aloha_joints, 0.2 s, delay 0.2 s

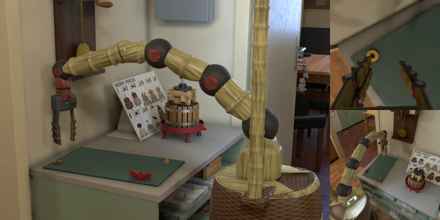R joints -11 48 9 50 -1 71 31, 813 151 110, 2 -1 -100, -33 -94 0, 56. Torso joints 70. Base. Camera -570 1663 715, 50 -83 -24, -86 -52 0
[-0.192, 0.840, 0.157, 0.875, -0.009, 1.245, 0.535, 0.42, 0.070, 0.000, 0.000, 0.000]

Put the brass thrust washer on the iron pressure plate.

[-0.227, 0.957, 0.125, 0.767, -0.001, 1.273, 0.568, 0.42, 0.070, 0.000, 0.000, 0.000]
